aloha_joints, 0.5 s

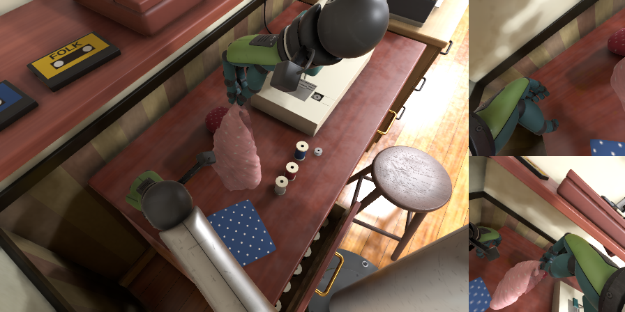R joints 79 26 -81 123 -146 103 -85, 501 -28 299, 21 3 -98, 97 -15 20, 0, tips 15 39 125, 22 49 125, 5 48 126, -13 47 121, -28 49 109. L joints 25 14 -22 90 21 -69 12, 606 126 73, 0 -12 -99, -98 22 -3, 56, tips 15 -11 124, 21 -82 125, 4 -82 125, -13 -83 122, -28 -85 109. Camera 335 288 648, 27 -48 -83, -89 -46 -2
[0.431, 0.247, -0.386, 1.576, 0.375, -1.203, 0.212, 0.59, 0.015, -0.011, 0.124, 0.021, -0.082, 0.125, 0.004, -0.082, 0.125, -0.013, -0.083, 0.122, -0.028, -0.085, 0.109, 1.370, 0.452, -1.412, 2.138, -2.548, 1.806, -1.486, 0.00, 0.015, 0.039, 0.125, 0.022, 0.049, 0.125, 0.005, 0.048, 0.126, -0.013, 0.047, 0.121, -0.028, 0.049, 0.109]

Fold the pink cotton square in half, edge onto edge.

[0.305, 0.261, -0.266, 1.732, 0.450, -1.187, 0.317, 0.59, 0.015, -0.011, 0.124, 0.021, -0.082, 0.125, 0.004, -0.082, 0.125, -0.013, -0.083, 0.122, -0.028, -0.085, 0.109, 1.455, 0.372, -1.508, 2.082, -2.462, 1.966, -1.067, 0.00, 0.021, 0.083, 0.098, 0.018, 0.025, 0.112, 0.005, 0.035, 0.118, -0.013, 0.047, 0.121, -0.028, 0.049, 0.109]
